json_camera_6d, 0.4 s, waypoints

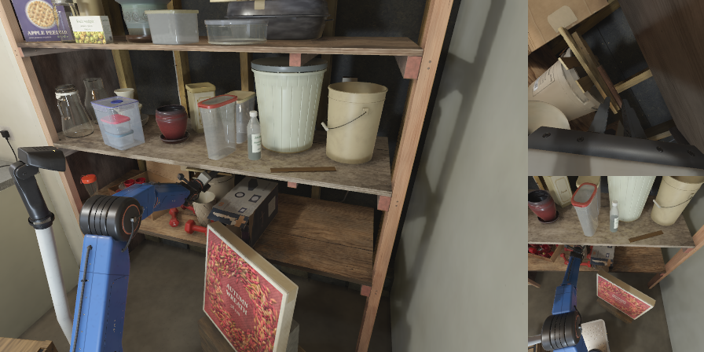R -250 -14 1540, 35 -34 87, 60 -64 -49, 27. Camera 1567, -1 -88 -47
{"arm": {"position": [-0.250, -0.014, 1.540], "rotation": [-0.723, -0.690, 0.017, 0.597, -0.637, -0.488], "gripper": 0.027}}

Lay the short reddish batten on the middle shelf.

{"arm": {"position": [-0.198, -0.014, 1.549], "rotation": [-0.862, -0.392, 0.322, 0.215, -0.858, -0.467], "gripper": 0.027}}
